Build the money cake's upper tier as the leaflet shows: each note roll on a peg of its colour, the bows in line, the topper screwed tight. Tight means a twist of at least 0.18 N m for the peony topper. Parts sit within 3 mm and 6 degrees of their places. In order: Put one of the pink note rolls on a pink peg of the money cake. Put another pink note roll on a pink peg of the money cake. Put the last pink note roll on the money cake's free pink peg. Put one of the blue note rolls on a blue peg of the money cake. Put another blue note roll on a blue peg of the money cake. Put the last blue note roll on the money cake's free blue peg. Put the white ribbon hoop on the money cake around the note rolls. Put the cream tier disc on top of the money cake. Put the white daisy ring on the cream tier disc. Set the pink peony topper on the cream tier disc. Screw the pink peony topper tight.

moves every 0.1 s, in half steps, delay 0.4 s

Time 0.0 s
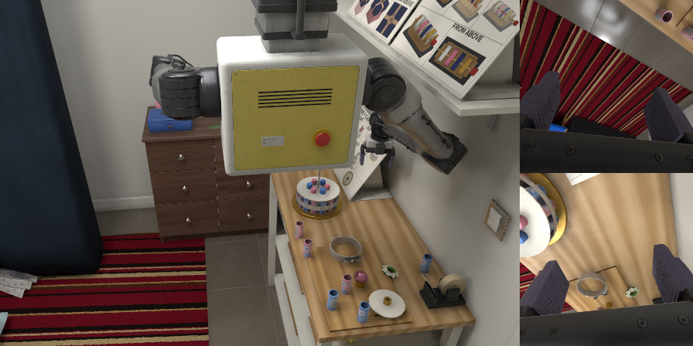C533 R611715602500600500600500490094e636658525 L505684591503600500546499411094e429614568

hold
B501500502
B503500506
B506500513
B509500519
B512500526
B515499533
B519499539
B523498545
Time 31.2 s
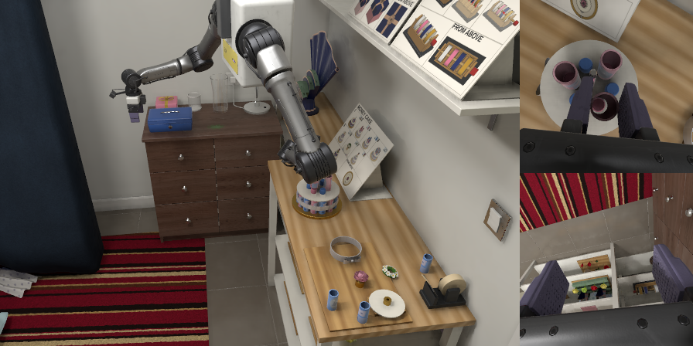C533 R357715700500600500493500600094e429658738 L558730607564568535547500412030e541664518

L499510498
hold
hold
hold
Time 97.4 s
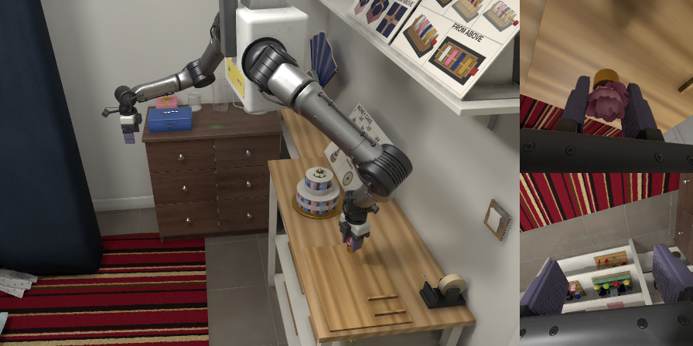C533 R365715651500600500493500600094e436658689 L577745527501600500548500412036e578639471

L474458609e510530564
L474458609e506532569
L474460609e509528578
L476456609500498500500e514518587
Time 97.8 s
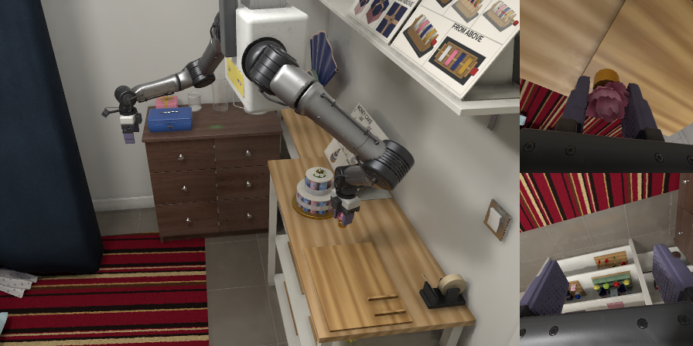C533 R365715651500600500493500600094e436658689 L572736550501600500549500413036e583642484

L476458609
L474458609e507514594
L475460610e490526589
L472462610501498502500e484528591
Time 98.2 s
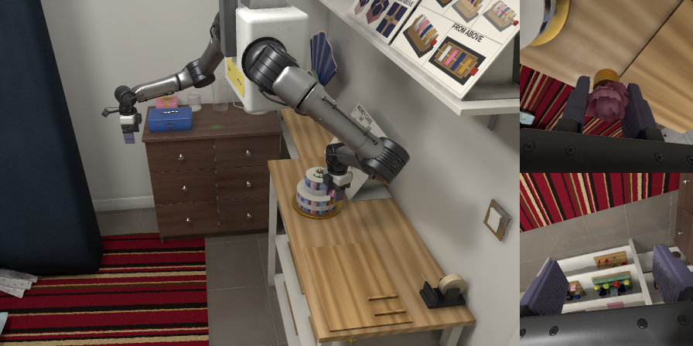C533 R365715651500600500493500600094e437658689 L567727572500600500549500413036e585648499

L473468607e484518595
L478480597e487508592
L483494577e485506576
L489502548
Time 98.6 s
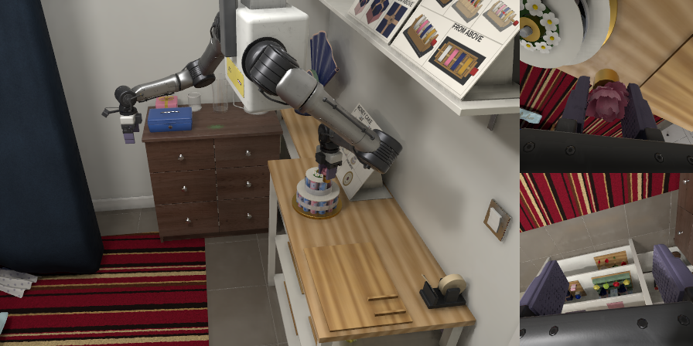C533 R364715651500600500493500600094e437658689 L562719594500600500550500413036e584652518

L496502521
L500500504
L500500500
hold
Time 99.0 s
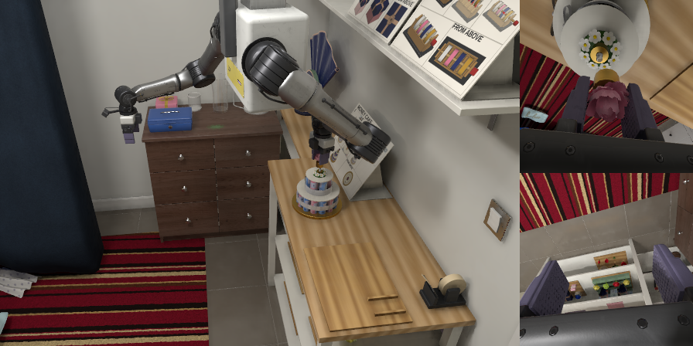C533 R364715651500600500493500600094e436658689 L558717611500600500550500414036e581654534

hold
L508512505
L513522511
L511522510
L505514504
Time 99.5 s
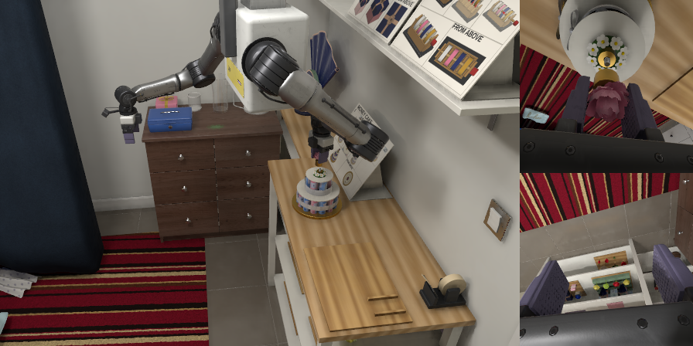C533 R365715651500600500493500600094e436658689 L558717611500600500550500414036e581654535

L502516499
L500520500
L500518500
L500510500
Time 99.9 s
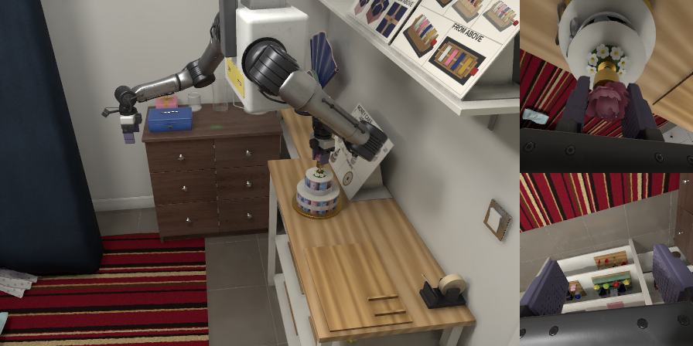C533 R365715651500600500493500600094e436658689 L560720613500600500550500414036e580654536

hold
hold
L501502502500544500500
L501502502500588500500e470534485
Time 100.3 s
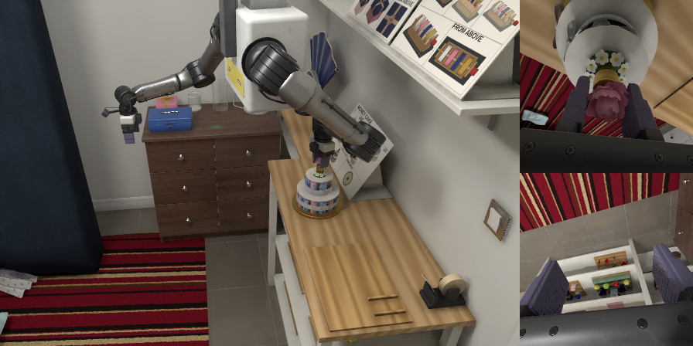C533 R364715651500600500493500600094e436658689 L560724613500600500550500414036e579655536

L501502502500612500500
L501502502500614500500
L502502499500614500500e457542486
L502502499500614500500
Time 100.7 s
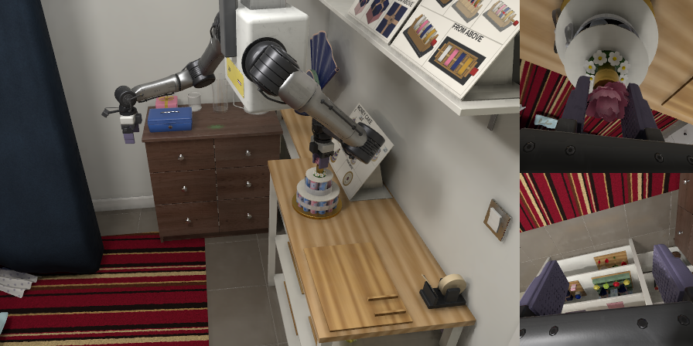C533 R365715651500600500493500600094e436658689 L560724613500600500524500403036e577658535

L502502499500614500500
L502502499500614500500e449538493
L501502497500614500500
L501502497500614500500
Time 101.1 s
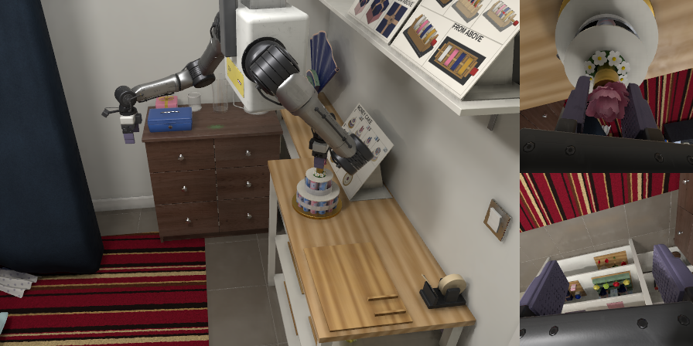C533 R364715651500600500493500600094e436658689 L560724613500600500447500415036e568667532

L501502497498612501500e443536501
L498502497498614501500
L498502497500614500500
L498502497500614500500
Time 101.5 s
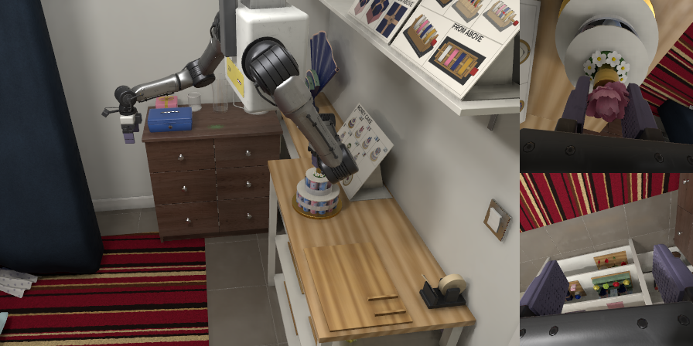C533 R365715651500600500493500600094e436658689 L560724613500600501402500478036e558674531

L498502497500612500500e431524513
L496502498499614503500
L496502498501614502500e444516515
L496502498501614502500e471510506
